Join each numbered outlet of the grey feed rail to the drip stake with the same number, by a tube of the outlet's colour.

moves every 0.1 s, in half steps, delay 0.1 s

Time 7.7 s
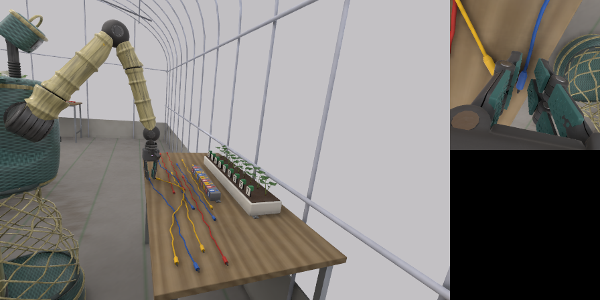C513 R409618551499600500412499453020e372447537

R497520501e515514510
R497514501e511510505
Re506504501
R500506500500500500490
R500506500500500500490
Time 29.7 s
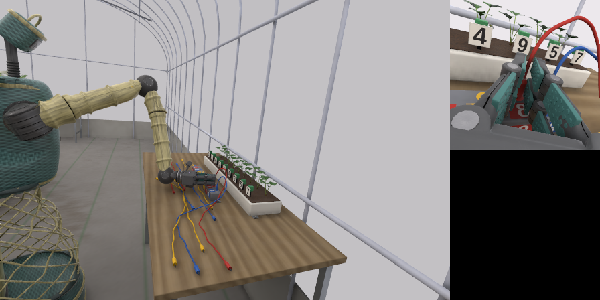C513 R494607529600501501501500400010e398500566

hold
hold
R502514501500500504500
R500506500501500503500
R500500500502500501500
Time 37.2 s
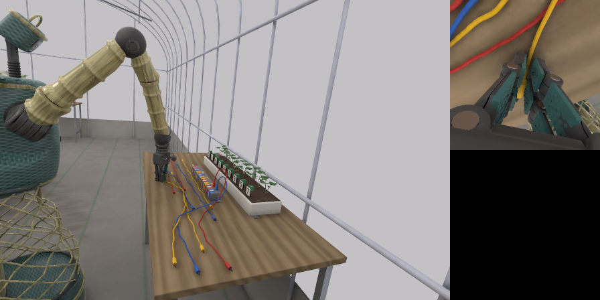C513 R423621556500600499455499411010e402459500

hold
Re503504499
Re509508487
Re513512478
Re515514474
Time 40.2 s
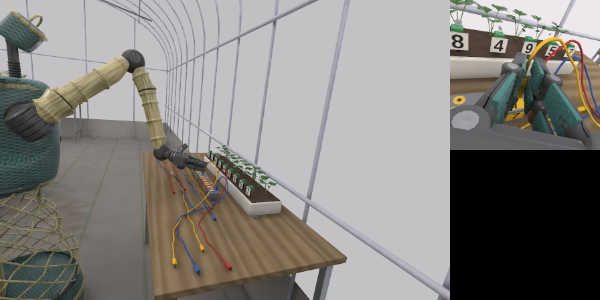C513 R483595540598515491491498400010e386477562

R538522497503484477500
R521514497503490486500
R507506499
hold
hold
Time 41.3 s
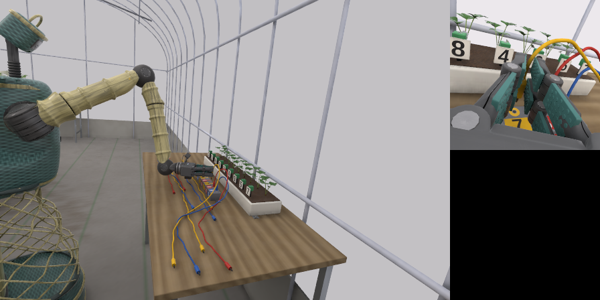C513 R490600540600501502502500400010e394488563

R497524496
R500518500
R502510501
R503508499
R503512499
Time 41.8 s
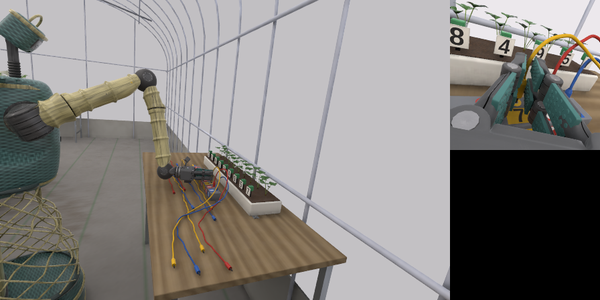C513 R491604539600501502502500400010e396492564

R500518500499500502500
R501522498
R503526499500500504500
R503528499e511510492
R503532499499500506500
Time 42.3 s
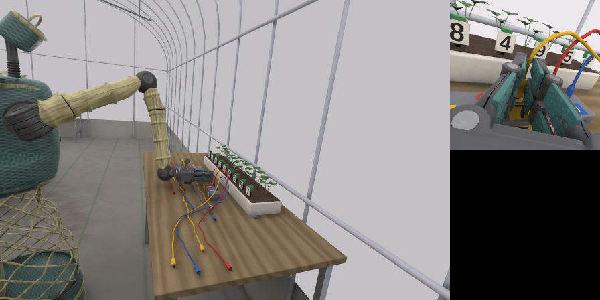C513 R491606539600500502502500400010e398494564

hold
hold
hold
R503514499500500504500
R501506498499500502500
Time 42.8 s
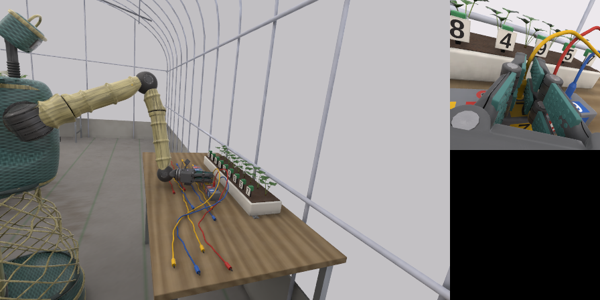C513 R491607539600500502502500400010e398495563

R500500500500500500500
R500494500
R500492500499502497500
hold
R498492499499500497500
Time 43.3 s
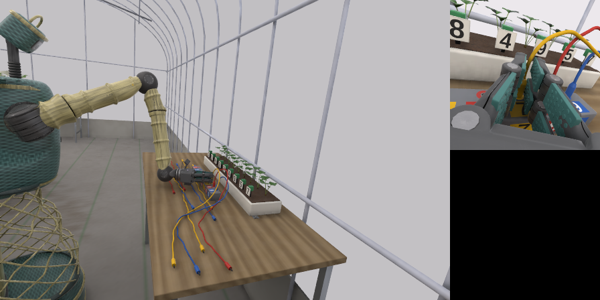C513 R491607539600500501501500400010e397495564

hold
hold
R500492500501500498514
hold
R498494499
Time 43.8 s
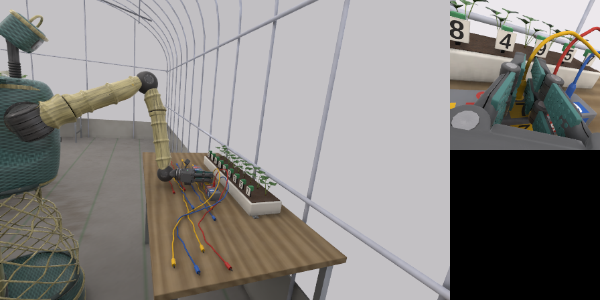C513 R491606539600500502502501400025e397494564

R498502499498500499500
R496502500
R478496500
R455486500502502501500
R439470501506506510500
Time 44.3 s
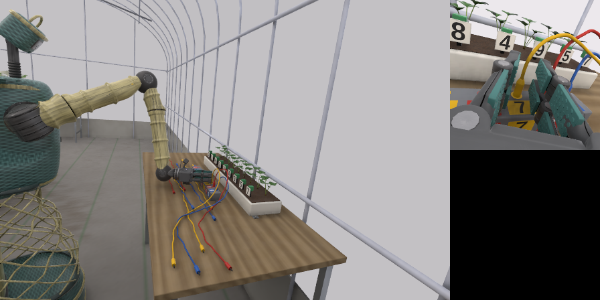C513 R486605539600500501501500400024e395492565

R435454501512512520505e454402475
R440448508517518524500e448386460
R448454519518520527507
R455468540519520530500
R457476559519518530503
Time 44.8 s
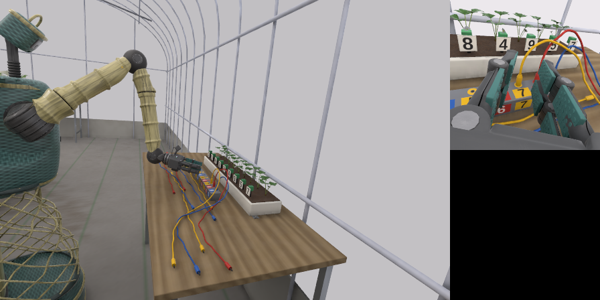C513 R471594543597522488485513402031e381466557

R460484574520518528500
R461490581520518528503
R464496585519518530500e453460492
R464496585519520530503e462466490
R465494583519520530500e473472486
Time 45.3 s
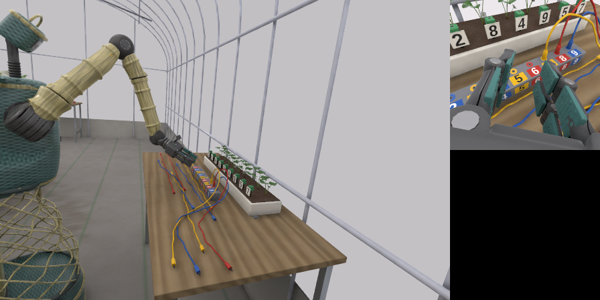C513 R461592564585548478464523410039e367454555

R463494582520518528503e487476478
R464496580520518528500e505482467
R465496579519518530503e526488457
R466496581519518530500e543494450
R466496581520518528503e552504450
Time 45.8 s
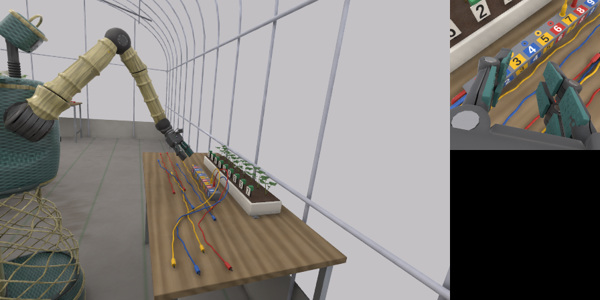C513 R451590586565572476443525422045e370450547

R466496581520518528500
R465496579519520530503
R464498580519520530500
R466502581519518530503e559532476
R468510576520518528500e561540481
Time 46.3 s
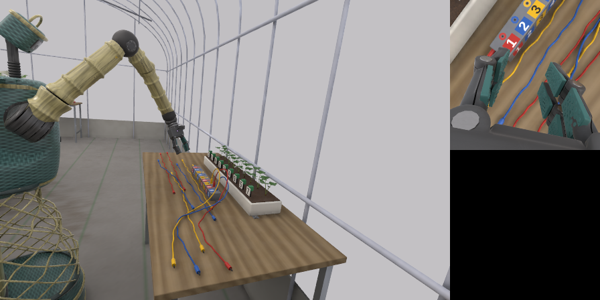C513 R441589609540590481425520437053e383455539

R470520568520520528503
R472532560519520530500
R476542553519518530503
R480554544520518528500
R485562535518518527500
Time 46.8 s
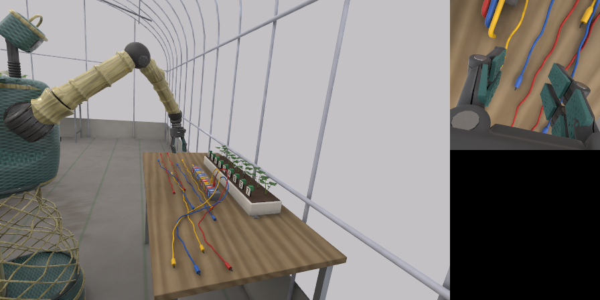C513 R433598625513599493411508454059e398468537

R490556524513516522500
R494544513511510514500
R496526504507506508500
hold
R501500498500500500500
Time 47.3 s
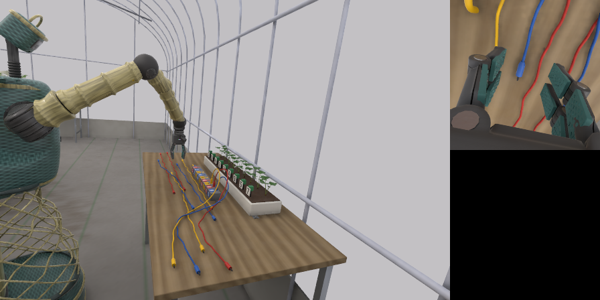C513 R431607629500600500407500463059e405478536

hold
R498504499500500500461
R501524498500498500500
R505544498e514528512
R504558500498498499500e517536515
R504558500e513536518
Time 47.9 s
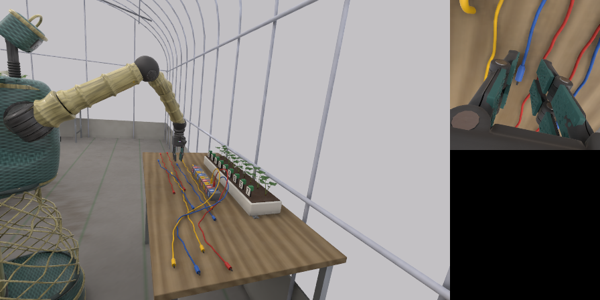C513 R432613629500600500408500461020e408482538

R503542499500498500500e506524514
R500522500e503512508
R497508501
hold
hold
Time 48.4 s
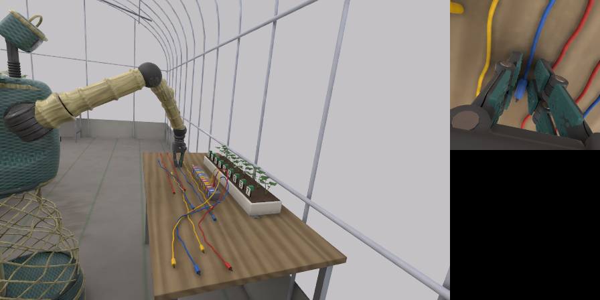C513 R433621629500600500408500460020e409486540

R498504499500500500490
R498504499500500500490
R500504500500500500481
hold
hold
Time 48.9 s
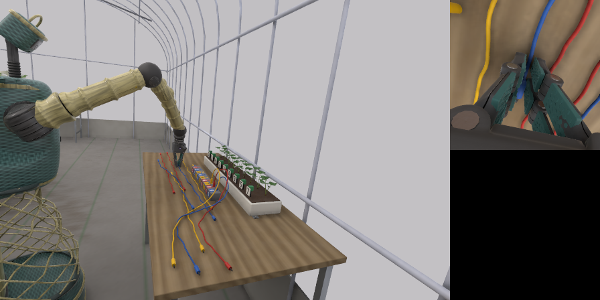C513 R432621629500600500408500460010e409486540

hold
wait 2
R501488498497498496500
R503472495496492491500
R505456491496484482500
R509448487495478475500
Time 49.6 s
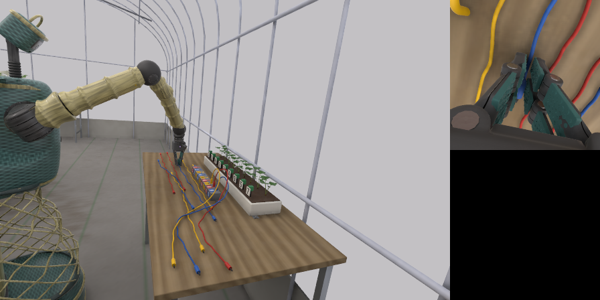C513 R433616628507600498411505455010e405480540

R512448481492474471500
R512448481490474470500
R511452483490474470500e437442518
R511456483491476469500e436446521
R513462479491476469500e428448527
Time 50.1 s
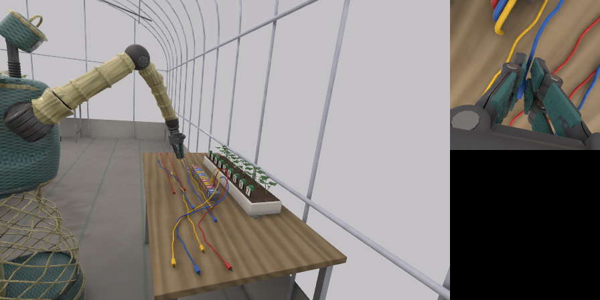C513 R437603623534594496428523434010e389464544

R514464476491476469500e421450532
R516468472491478469500e416456538
R520472470491480469500e410464544
R522476464490480466500e405474555
R523480463490480466500
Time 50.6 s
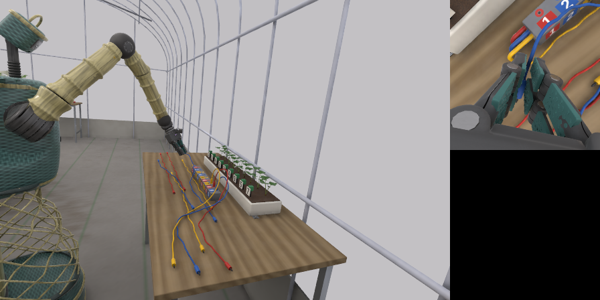C513 R442595615560580499452535419010e367453554

R523484458490480466500
R526488453488482467500e443504543
R530492450486482466500e499506506
R533494447488482467500e522508496
R531496451488482467500e520514505
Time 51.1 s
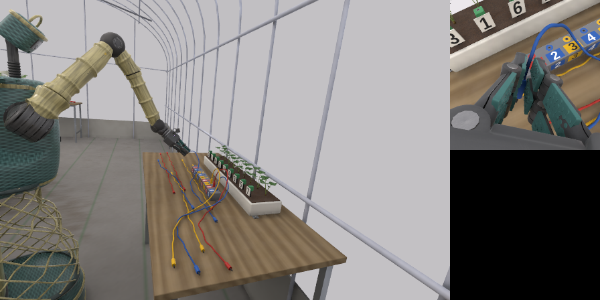C513 R450592602581559505479536409010e356453562

R526496457486484466500e520522514
R528500463487484464500
R531504464486484466500
R534508472483486467500
R532510480483486467500
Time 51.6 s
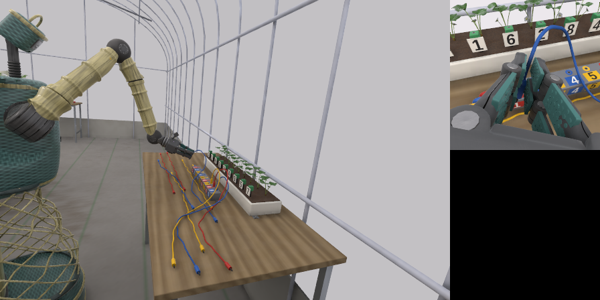C513 R458592592594533512503527404010e362462568

R535512488483486467500
R538516492483486467500e539568533
R540522500481484466500e557570520
R540524505482486469500e548574524
R533520505486488475500
